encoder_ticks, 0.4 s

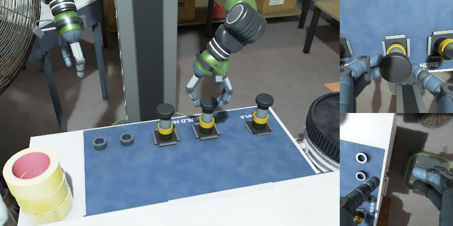R joints 16 -17 115 23 -65 143, 411 -275 197, 0 0 -100, -96 -29 0, 51, tips 0 -35 145, 12 33 146, -12 34 147. L joints -11 16 66 40 -83 84, 537 63 116, 1 0 -100, -19 -98 -1, 40, tips 0 28 145, 12 -28 146, -12 -28 147. Torso joints 821. Base. Camera 1228 -201 663, -76 17 -63, 22 98 0
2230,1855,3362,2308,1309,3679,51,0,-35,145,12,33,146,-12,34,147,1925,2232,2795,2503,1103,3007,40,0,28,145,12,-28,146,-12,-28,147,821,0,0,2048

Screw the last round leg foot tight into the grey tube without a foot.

2230,1855,3362,2308,1308,3679,52,0,-35,146,12,33,146,-12,34,147,1887,2379,2564,2310,831,2458,25,0,18,143,12,-21,145,-12,-19,145,821,0,0,2048
